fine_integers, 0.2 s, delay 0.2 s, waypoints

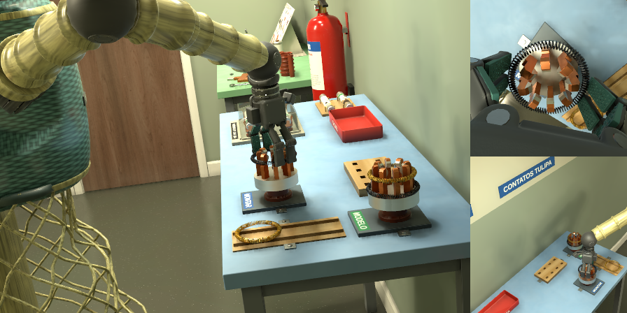R 633 -335 990, 0 1 -100, 26 -97 -1, 107. Base. Camera 371 -1821 1493, 11 95 -31, 98 -16 -13
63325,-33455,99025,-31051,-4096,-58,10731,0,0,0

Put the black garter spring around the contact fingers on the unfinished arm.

63384,-33474,96616,-31019,-4130,-59,9779,55,1,-3
